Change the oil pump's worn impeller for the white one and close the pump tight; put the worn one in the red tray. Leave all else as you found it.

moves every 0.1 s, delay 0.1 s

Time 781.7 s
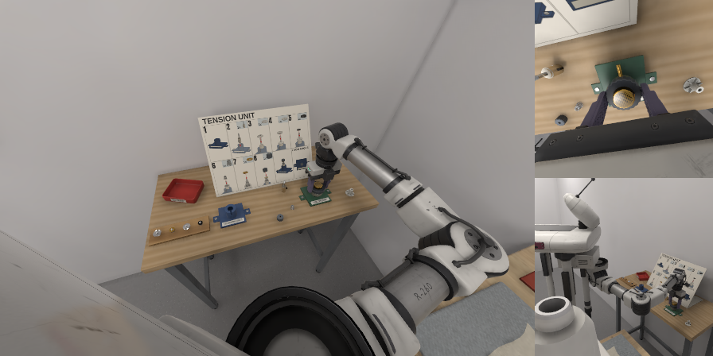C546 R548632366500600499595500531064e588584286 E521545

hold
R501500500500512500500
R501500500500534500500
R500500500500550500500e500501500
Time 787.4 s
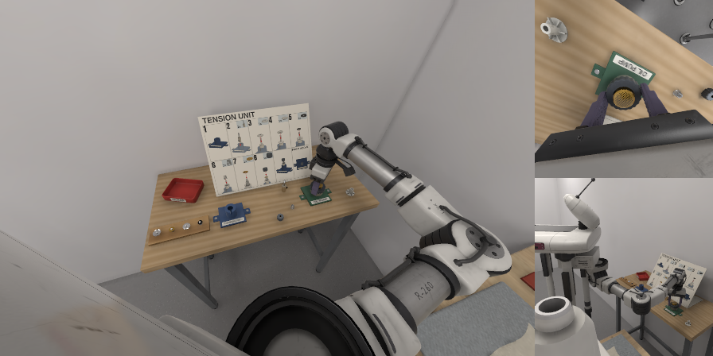C546 R548631366500600499455499411057e588583286 E521545

R500500499500444500500
R500500499500445500500e500499500
R500500499500445500500
R500500499500445500500e500499500
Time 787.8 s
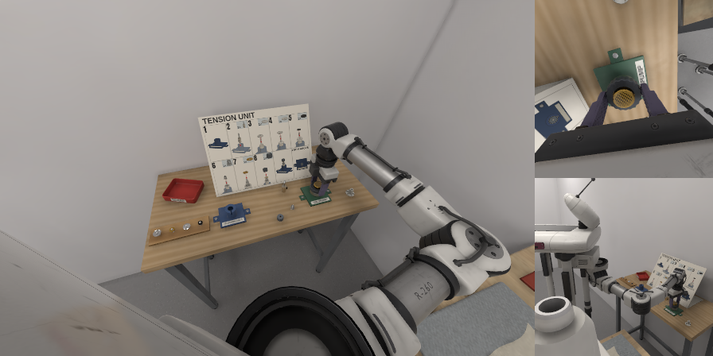C546 R548632366500600499545499411057e588583286 E521545

R500500499500445500500
R500500499500445500500e500499500
R500500499500445500500
R500500499500445500500e500499500
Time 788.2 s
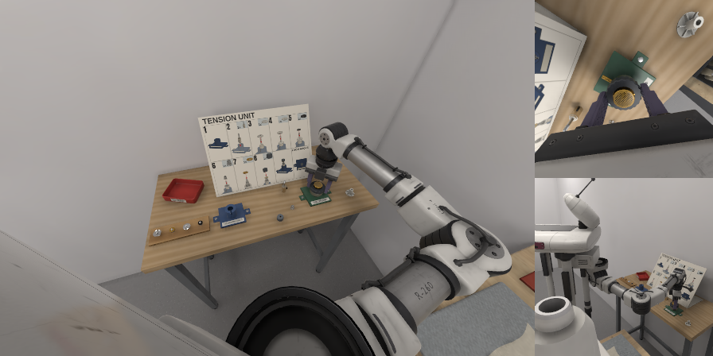C546 R548632366500600499593499463057e588583286 E521545

R499500499500449500500
R499500499500468500500
R499500499500488500500
hold
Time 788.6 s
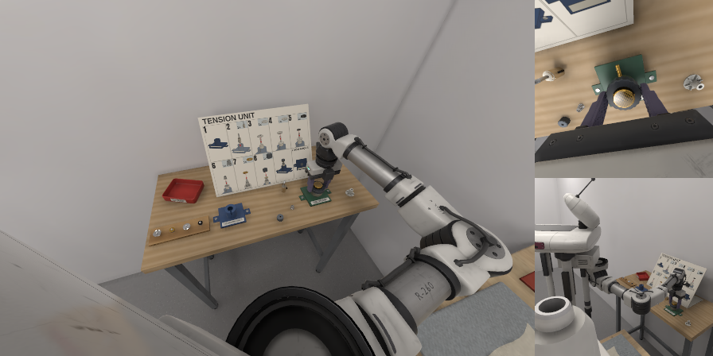C546 R548632366500600499595500531057e588583286 E521545

hold
R500500500500500500500
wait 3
R500500500500500500510
R500500500500500500509
hold
hold
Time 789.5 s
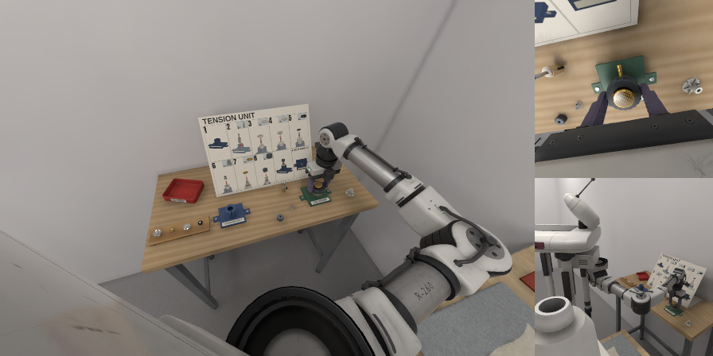C546 R548632366500600499595500533057e588583286 E521545

hold
hold
R500500500500502500500
R499500499500514500500
